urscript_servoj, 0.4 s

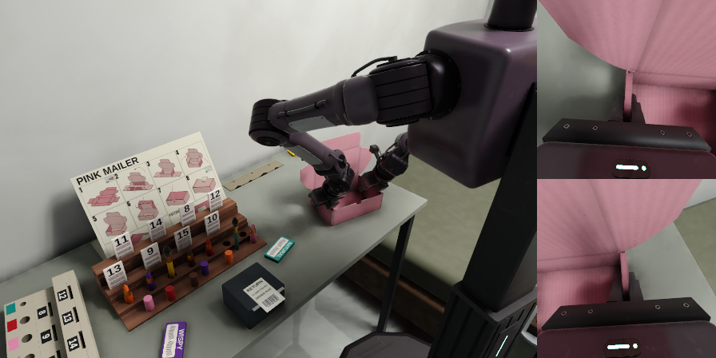R joints 59 32 -115 94 -17 -56 -53, 458 -103 814, 57 -2 -82, -3 -100 1, 8. L joints 65 28 -122 93 -21 -50 -46, 461 97 807, 54 -1 -84, -2 -100 0, 9. Torso joints 861. Base. Camera -391 720 1606, 74 -38 -55, -46 -89 -1
servoj([1.0226, 0.5574, -2.0144, 1.6478, -0.2952, -0.9832, -0.9289]) # right
rq_move(236) # right
servoj([1.1289, 0.4880, -2.1348, 1.6149, -0.3648, -0.8783, -0.7942]) # left
rq_move(233) # left
set_torso([0.861])
set_base([0.000, 0.000, 0.0000])

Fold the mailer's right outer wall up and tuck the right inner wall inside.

servoj([1.0223, 0.5383, -2.0483, 1.6248, -0.2405, -0.9813, -0.9399]) # right
servoj([1.1300, 0.4824, -2.1475, 1.6039, -0.3458, -0.8719, -0.8047]) # left
rq_move(236) # left
set_base([0.000, 0.000, 0.0001])
